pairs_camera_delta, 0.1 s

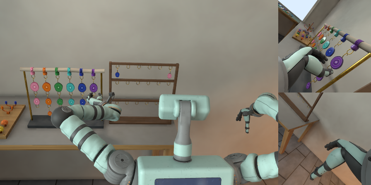R 491 154 1230, -6 88 46, -8 -47 88, 81, tips 13 -10 103, 18 89 104, 3 90 105. L -238 12 1415, -7 -46 88, 100 -5 5, 29, tips 13 -19 105, 18 -60 106, 4 -60 105. Base. Camera 1707, 6 -88 -47

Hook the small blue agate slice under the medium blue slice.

R: position x=+0 y=+0 z=+0 rotation rx=+0.0 ry=+0.0 rz=+0.1 | L: position x=+39 y=-34 z=-15 rotation rx=+0.2 ry=+0.3 rz=-0.6 grip=+1 thumb thumb_x=+0 thumb_y=+0 thumb_z=+0 index index_x=+0 index_y=+0 index_z=+0 middle middle_x=+0 middle_y=+0 middle_z=+0 | base forward=+0 left=+0 turn_left=+0.0
